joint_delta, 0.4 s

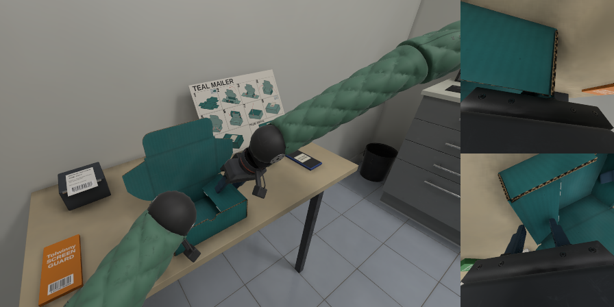R joints 121 21 -125 105 82 -39 93, 827 66 65, 47 29 -83, -4 95 31, 48. L joints 67 53 -64 117 47 -83 60, 819 264 27, 62 2 -78, -4 100 0, 9. Torso joints 467. Base. Camera 385 313 504, 73 -43 -54, -52 -85 -2

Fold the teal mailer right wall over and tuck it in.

R493450493507371367566495 L498501499502493505502491 B500500500
